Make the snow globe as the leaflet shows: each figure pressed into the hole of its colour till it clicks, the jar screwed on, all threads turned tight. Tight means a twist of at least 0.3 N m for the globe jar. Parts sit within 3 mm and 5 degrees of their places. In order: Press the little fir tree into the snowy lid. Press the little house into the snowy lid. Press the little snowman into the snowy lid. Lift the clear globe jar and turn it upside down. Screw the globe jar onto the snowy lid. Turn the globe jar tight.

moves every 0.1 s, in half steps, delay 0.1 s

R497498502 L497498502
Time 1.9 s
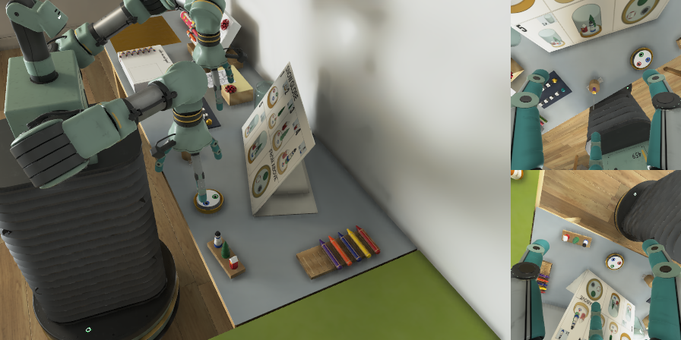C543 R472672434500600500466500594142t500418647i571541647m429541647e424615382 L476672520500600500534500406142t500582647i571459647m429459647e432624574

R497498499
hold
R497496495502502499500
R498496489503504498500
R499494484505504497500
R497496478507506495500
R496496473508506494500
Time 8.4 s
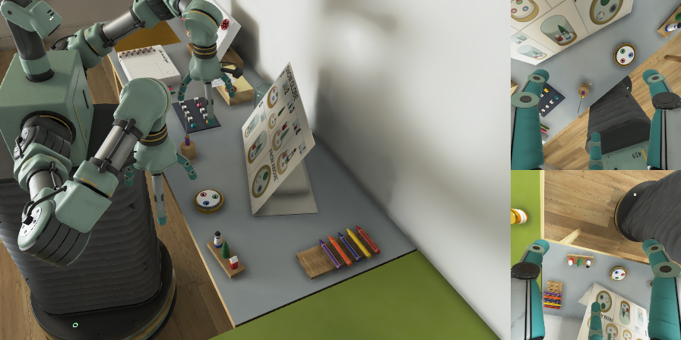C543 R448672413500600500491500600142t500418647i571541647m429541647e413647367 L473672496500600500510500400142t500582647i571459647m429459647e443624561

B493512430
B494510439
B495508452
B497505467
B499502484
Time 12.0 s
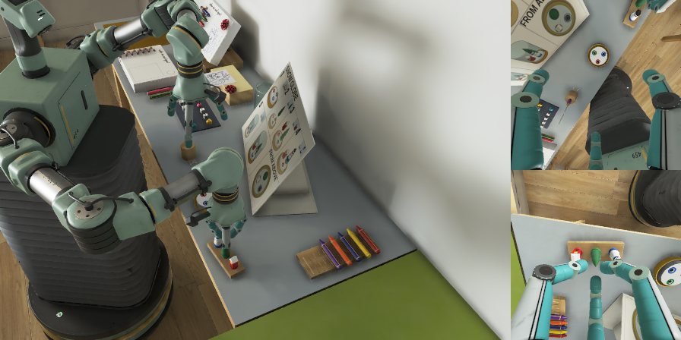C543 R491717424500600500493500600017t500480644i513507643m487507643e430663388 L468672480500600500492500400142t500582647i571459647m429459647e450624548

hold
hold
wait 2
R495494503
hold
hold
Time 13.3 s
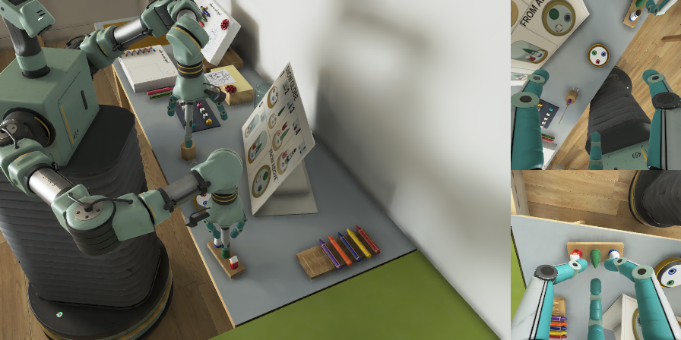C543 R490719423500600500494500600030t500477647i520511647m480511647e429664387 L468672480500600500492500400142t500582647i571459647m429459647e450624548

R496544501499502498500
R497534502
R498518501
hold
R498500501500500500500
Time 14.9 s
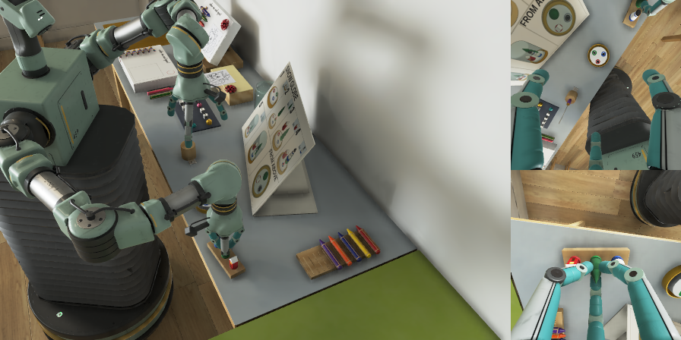C543 R490726423500600500495500600009t500487646i511506646m489506646e429669387 L468672480500600500492500400142t500582647i571459647m429459647e450624548

hold
hold
R497490502 L495490525
R497476502 L496484551
R498442504 L494478598
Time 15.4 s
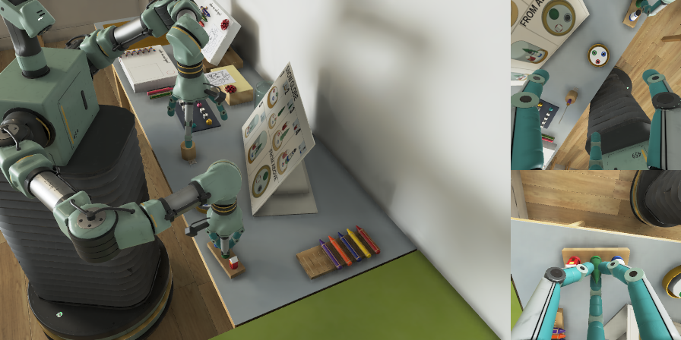C543 R490726423500600500495500600009t500488646i511506646m489506646e429668387 L468671481500600500492500400142t500582647i571459647m429459647e450624550

R497408509 L493478638
R493384529500504500500 L491480668
R488380557500510500500 L491486683
R479402594500514500500 L491492685
R473430627498518501500 L493496684
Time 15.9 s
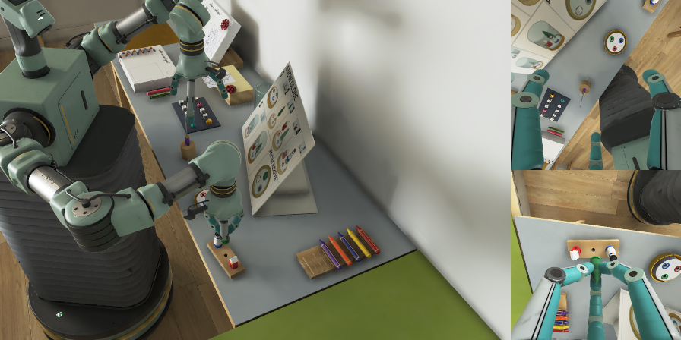C543 R489709427500600500497500600009t500488646i511506646m489506646e431657390 L467668508500600500492500400142t500582647i571459647m429459647e447622578

R469460650498520501500 L491500683
R467482661500522500500 L493502684
R466500663500522500500 L491506685
R464516660501522502500 L490510684
R467538643501520502500 L490516681
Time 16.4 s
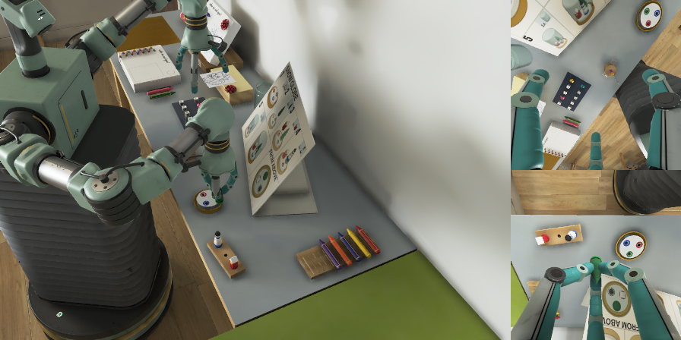C543 R483703455500600499511501599009t500488646i511506646m489506646e441656404 L466668543500600500492500400142t500582647i571459647m429459647e434626608

R473562620501518502500 L491522675
R482578580502514499500 L492532658
R489578544 L494538633
R492558517502504499500 L493532589
hold
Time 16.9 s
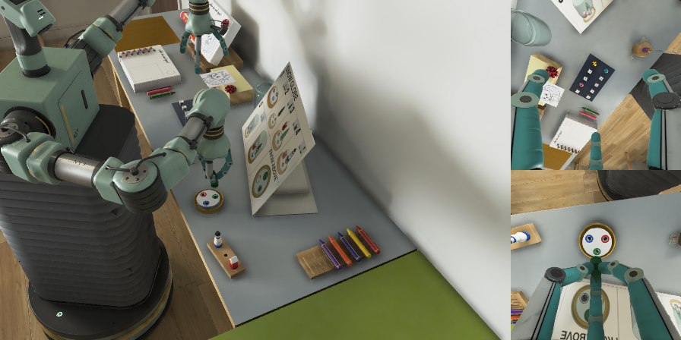C543 R479715475500600499521501598009t500488646i511506646m489506646e447667413 L464674575500600499492499400142t500582647i571459647m429459647e419634627

R497514499 L497506517
hold
hold
hold
hold
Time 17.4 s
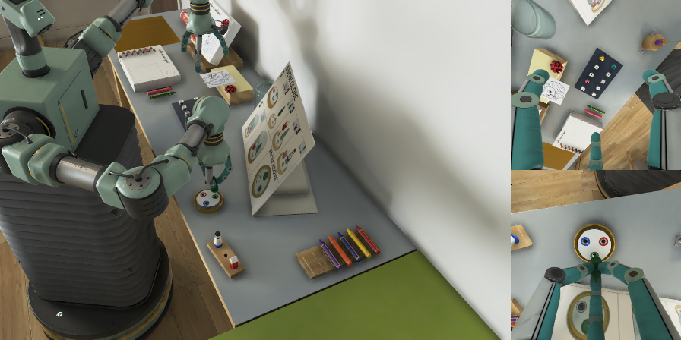C543 R479718475500600500521500598009t500488646i511506646m489506646e447668413 L464676579500600500492500400142t500582647i571459647m429459647e418635628

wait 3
R497496495 L495494496
L494494495
hold
R498498497
hold
hold
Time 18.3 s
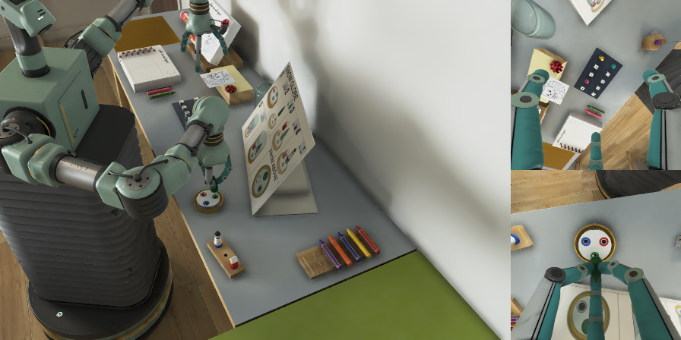C543 R479718475500600500521500598009t500488646i511506646m489506646e447668413 L464676578500600500492500400142t500582647i571459647m429459647e418635628

R499506496
R500514493503502501500
R500524493
R498530494
R498530497
R498526497
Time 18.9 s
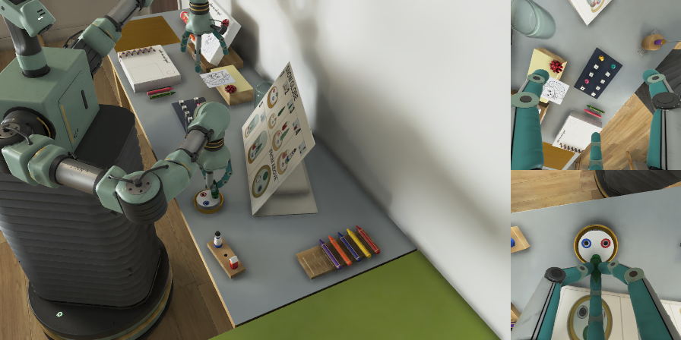C543 R480722474500600501522499598009t500488646i511506646m489506646e446671412 L464676578500600500492500400142t500582647i571459647m429459647e418635628

R499520498
R499514498
hold
hold
R498508497i477487484m522489485
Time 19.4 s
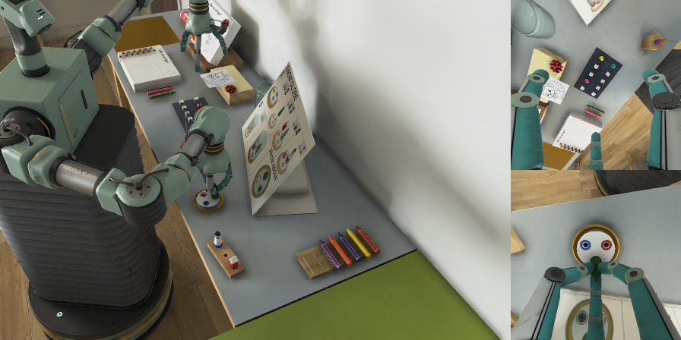C543 R480724474500600501521499598009t500488645i511506646m489506646e446673412 L464676578500600500492500400142t500582647i571459647m429459647e418635628

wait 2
R496506498t500508496i488493493m512494493
R496504498t500499500i499500500m500499500
R496500498t500499500i501501500m499500500
R498498497t500498500i502501500m498501500
R498496497t500497500i503502500m497502500
R498488497t500493500i506503500m494504500
R498464494500498500500t500493500i507504500m493504500
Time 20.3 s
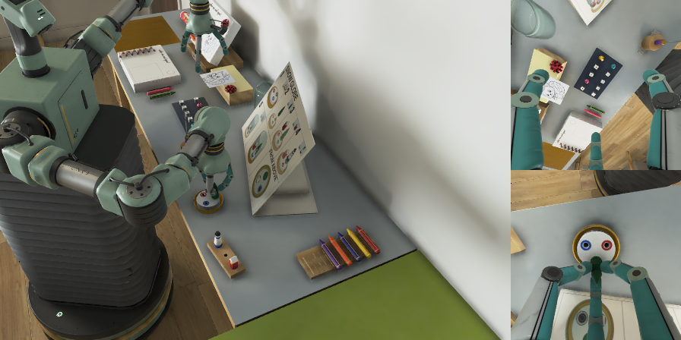C543 R480724474500600501522499598019t500483646i515509646m485509646e446673412 L464676578500600500492500400142t500582647i571459647m429459647e418635628

R501436484500492500500i504502500m496502500
R511420449499478498500t500495501i504502501m496502501
R522418408499462498500
R531436368499450498500i502501500m498501500
R537456341500442500500
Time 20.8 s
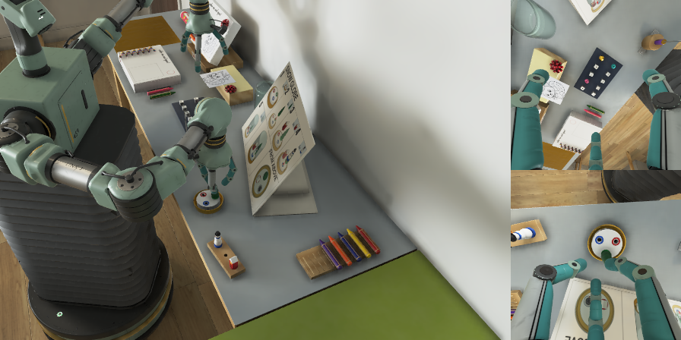C543 R483712463500600500506500600033t500475647i521512647m479512647e443662405 L464676578500600500492500400142t500582647i571459647m429459647e418635628

R539476330500440500500
R541490326500438500500
R543504325499436498500
R541514329499438498500
R536530347499442498500
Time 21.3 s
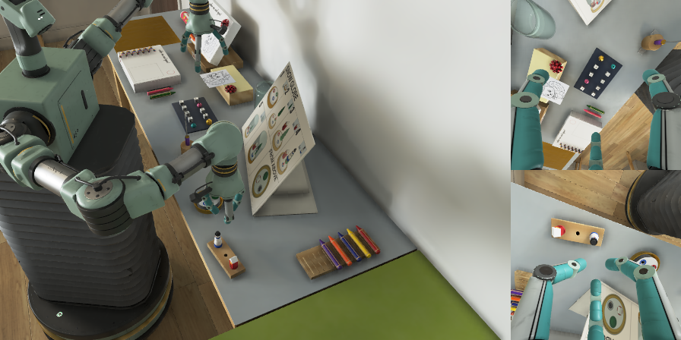C543 R491710431500600501467499594033t500475647i522512646m479512646e433657392 L464676578500600500492500400142t500582647i571459647m429459647e418635628

R527540373499450498500
R517536415499464498500
R509524453
hold
hold
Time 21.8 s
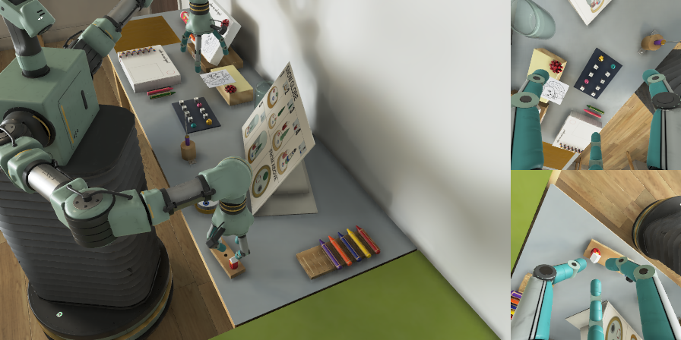C543 R495716414500600500446500584033t500475647i522512646m479512646e429659388 L464676578500600500492500400142t500582647i571459647m429459647e418635628

hold
hold
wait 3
R498498504
hold
hold
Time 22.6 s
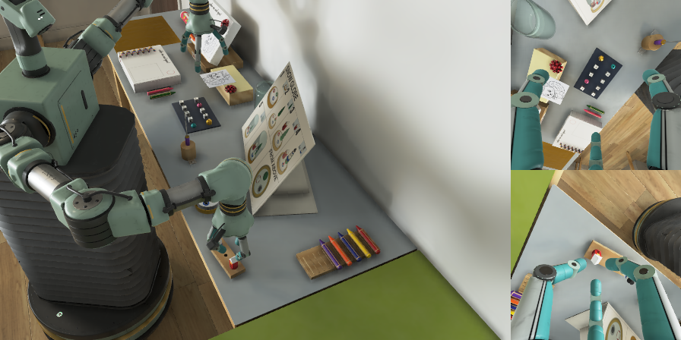C543 R495716414500600500446500584033t500475647i522512646m479512646e429659388 L464676578500600500492500400142t500582647i571459647m429459647e418635628

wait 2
R498506501
R498518501
R499540503
R499558503
R498568501
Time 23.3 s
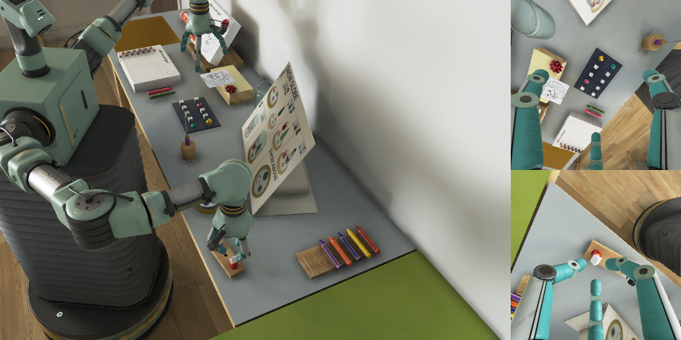C543 R496721415500600500446500584033t500475647i522512646m479512646e430662388 L464676578500600500492500400142t500582647i571459647m429459647e418635628

R497568499
R497552499
R497536499
hold
hold
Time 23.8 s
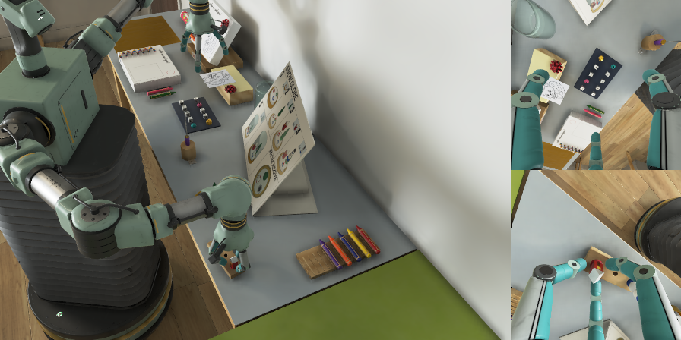C543 R496731415500600500446500584033t500475647i522512646m479512646e430668388 L464676578500600500492500400142t500582647i571459647m429459647e418635628

hold
Rt500504500i497498500m503498500
Rt500505500i496498500m504498500
Rt500505500i496498500m504498500
Rt500505500i496498500m504498500
